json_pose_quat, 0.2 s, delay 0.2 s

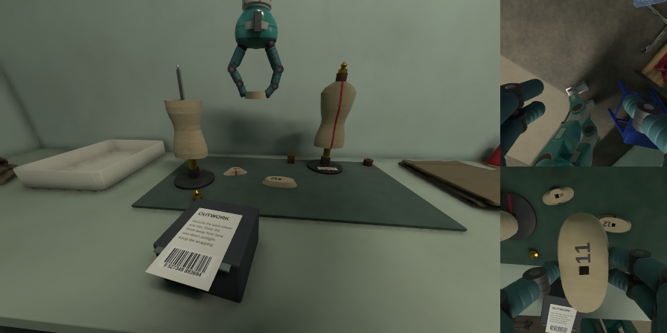R 429 -424 1059, 0 0 -100, -77 -64 0, 41, tips 0 -29 145, 12 29 146, -12 29 146. L 245 500 1061, -1 0 -100, 91 -42 -1, 73, tips 0 46 145, 12 -44 147, -12 -44 147. Base. Head -52 24. Camera 165 -72 1054, 57 -72 -40, -78 -62 0
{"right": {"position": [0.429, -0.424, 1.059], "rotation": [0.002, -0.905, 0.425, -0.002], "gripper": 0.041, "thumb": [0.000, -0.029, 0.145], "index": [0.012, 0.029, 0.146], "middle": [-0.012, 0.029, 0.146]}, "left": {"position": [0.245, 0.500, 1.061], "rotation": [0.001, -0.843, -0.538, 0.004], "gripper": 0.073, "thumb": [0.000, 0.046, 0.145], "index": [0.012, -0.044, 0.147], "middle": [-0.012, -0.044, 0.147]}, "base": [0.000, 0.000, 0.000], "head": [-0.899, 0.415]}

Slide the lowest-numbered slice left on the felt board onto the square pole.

{"right": {"position": [0.467, -0.399, 1.102], "rotation": [0.000, -0.980, 0.201, -0.004], "gripper": 0.026, "thumb": [0.000, -0.015, 0.140], "index": [0.012, 0.017, 0.144], "middle": [-0.012, 0.017, 0.144]}, "left": {"rotation": [0.001, -0.844, -0.537, 0.004], "middle": [-0.012, -0.045, 0.147]}}
